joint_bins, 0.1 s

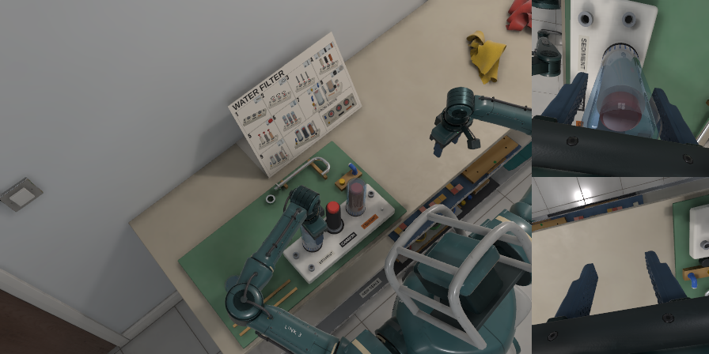R joints 103 78 -81 116 102 -108 40, 361 -360 1063, 0 0 -100, 0 100 0, 54. L joints 98 26 -95 98 96 -87 -22, 451 67 970, 0 -1 -100, 100 -5 0, 70. Torso joints 379. Base. Camera -39 374 2393, 44 -20 -88, -62 -78 -13

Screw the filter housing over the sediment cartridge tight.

128 128 128 128 128 128 128 126 128 128 128 128 128 128 167 163 128 128 128 128
